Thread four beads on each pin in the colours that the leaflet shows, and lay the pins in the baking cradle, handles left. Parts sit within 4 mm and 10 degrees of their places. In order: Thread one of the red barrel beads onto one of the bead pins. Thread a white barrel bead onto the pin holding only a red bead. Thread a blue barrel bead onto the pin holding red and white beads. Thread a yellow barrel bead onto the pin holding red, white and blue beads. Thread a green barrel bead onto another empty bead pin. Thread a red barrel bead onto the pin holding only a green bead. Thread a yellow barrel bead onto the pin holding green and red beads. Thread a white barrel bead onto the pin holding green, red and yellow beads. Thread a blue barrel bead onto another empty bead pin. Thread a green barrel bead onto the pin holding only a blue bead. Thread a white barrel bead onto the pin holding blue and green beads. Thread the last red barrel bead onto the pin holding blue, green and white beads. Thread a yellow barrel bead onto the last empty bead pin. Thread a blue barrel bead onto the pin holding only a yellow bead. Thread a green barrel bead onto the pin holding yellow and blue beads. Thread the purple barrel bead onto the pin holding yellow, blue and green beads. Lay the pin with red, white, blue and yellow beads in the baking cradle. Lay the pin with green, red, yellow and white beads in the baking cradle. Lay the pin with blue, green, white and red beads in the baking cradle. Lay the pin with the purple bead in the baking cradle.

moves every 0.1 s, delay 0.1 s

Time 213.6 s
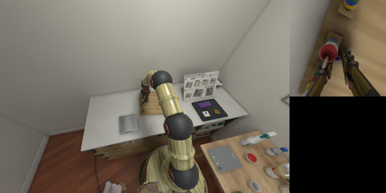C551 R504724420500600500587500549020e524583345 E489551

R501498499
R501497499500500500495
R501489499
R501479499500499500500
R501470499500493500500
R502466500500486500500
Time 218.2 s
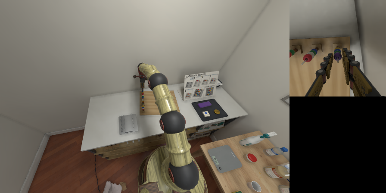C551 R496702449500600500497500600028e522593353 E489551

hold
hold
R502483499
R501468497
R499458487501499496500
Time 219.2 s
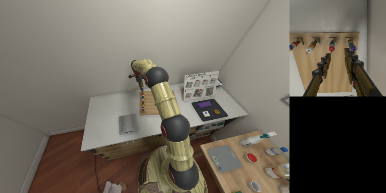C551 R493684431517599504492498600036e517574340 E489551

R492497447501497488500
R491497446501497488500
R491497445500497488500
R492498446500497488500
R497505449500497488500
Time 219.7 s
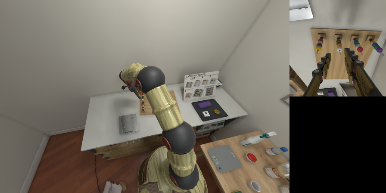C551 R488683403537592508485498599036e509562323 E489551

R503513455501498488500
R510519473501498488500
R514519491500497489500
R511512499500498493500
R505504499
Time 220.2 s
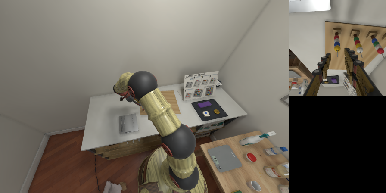C551 R492691388555582512479500598036e502563317 E489551

hold
hold
hold
R506506501500500500484
R512512502
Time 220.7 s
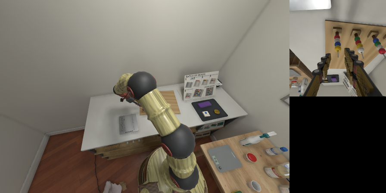C551 R492692388556582512479500598036e501564317 E489551

R513512501
R509508501
Re496504509
R502500498500500500500
hold
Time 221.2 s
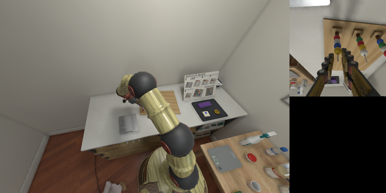C551 R496697389556582512479500598020e502566320 E489551

R501498499500500500480
hold
hold
hold
hold
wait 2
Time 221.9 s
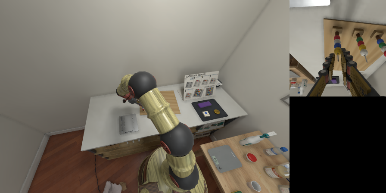C551 R496697389556582512480500598012e502565320 E489551

hold
hold
hold
R501496499
R501487499
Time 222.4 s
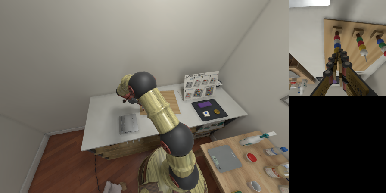C551 R496697389556582512480500598001e502565320 E489551

R501476499
R502468499
R502466499
R501462499
R501458499499501501500
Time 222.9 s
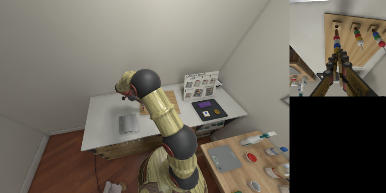C551 R496685389556582512479500598001e505559315 E489551

R502455499498500508500
R502453499497500515500
R503452499496500518500
R499456498496500518500
R486473491496500519500
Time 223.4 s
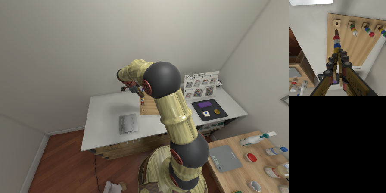C551 R496662389540591509479500598001e518546305 E489551

R473491483496500519500
R468504479496500518500
R468511479496500519500
R474521482495500520500
R481529486495500520500
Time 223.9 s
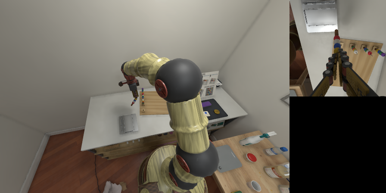C551 R483658381507600502479499598001e525540298 E489551

R489535490496500519500
R494538494496500519500
R497541495496500520500
R498542497496501520500
R500542497497501519500
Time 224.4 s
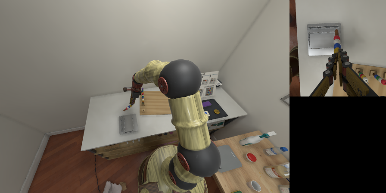C551 R475677376472596493479501598001e527545304 E489551

R500541497497500519500
R501542497497500519500
R501543498497500519500
R502543498496501519500e510544544
R503542498496501519500e510547546
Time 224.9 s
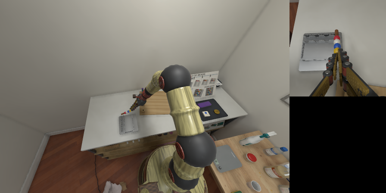C551 R474700375441580487479500598001e531560322 E489551

R503534499497500519500
R503524499497500518500
R503512498498501511500
R503504497
hold
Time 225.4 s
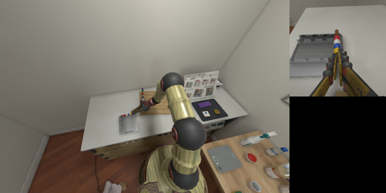C551 R474715374420558483480500598001e536581338 E489551

hold
hold
hold
R501500500
R500500500500500501500
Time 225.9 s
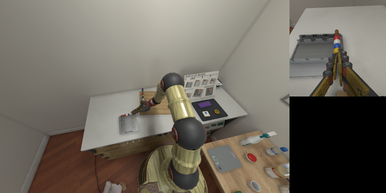C551 R475715374420558484480500598001e536581339 E489551

hold
hold
hold
R501503497
R500508497500500501500
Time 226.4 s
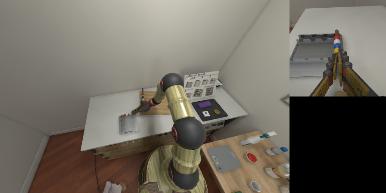C551 R474716375420557484480500598001e536582339 E489551

R500511497
R501510499500500501500
R501505500
hold
hold
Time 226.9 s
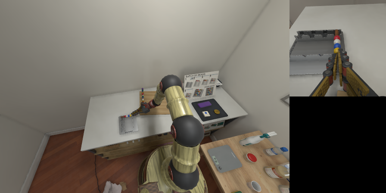C551 R474721374419556483480500598001e536586342 E489551

hold
R501498499500500500510
R501498499500500500508
hold
hold
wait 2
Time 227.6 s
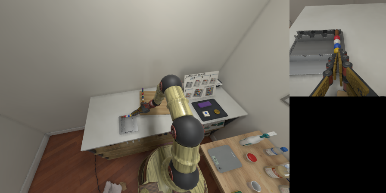C551 R474721374419557483480500598005e536586342 E489551

hold
R500499499
hold
hold
R506488500
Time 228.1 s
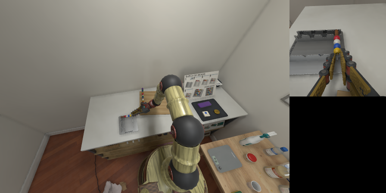C551 R474721374419556483480500598014e536586342 E489551

R511478501501500499522
R512476503503499493500
R510480504505498486500
R507481507506497482500
R505481509506497481500
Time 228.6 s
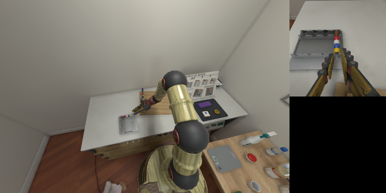C551 R479712376428568485478498598022e537575335 E489551

R505481511506497481500
R505481511506497481500
R504480512506498481500
R504481513506498481500
R504481513507497482500
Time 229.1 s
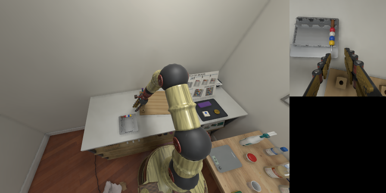C551 R481703382456589491472496596036e530560324 E489551

R504481514507497482500
R504481514507498481500
R504482515506498481500
R504483516506497481500
R505484517507497481500
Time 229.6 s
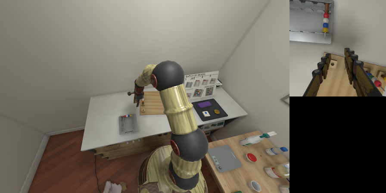C551 R483694390488599501466495594036e523553318 E489551

R506486517507498481500
R506487518507498482500
R507490520507498481500
R509494520507498481500
R511501518507497481500
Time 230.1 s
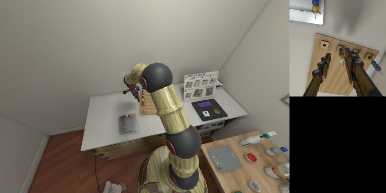C551 R486688400522597513460497592036e514555318 E489551

R512507514507497481500
R511509509507498481500
R509507505507498483500
R505503502505498489500
hold
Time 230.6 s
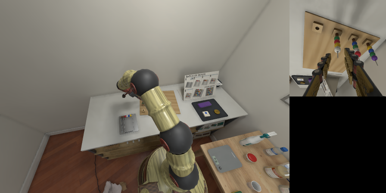C551 R492692406550583524456500590036e504564322 E489551

hold
hold
hold
hold
R506506502500500500484
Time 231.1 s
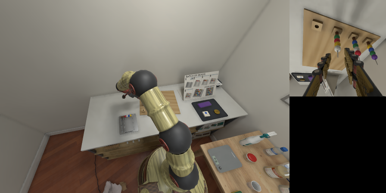C551 R492692406551582526455500589036e502565322 E489551

R511513504
R512514504
R508508503
R504502501
hold
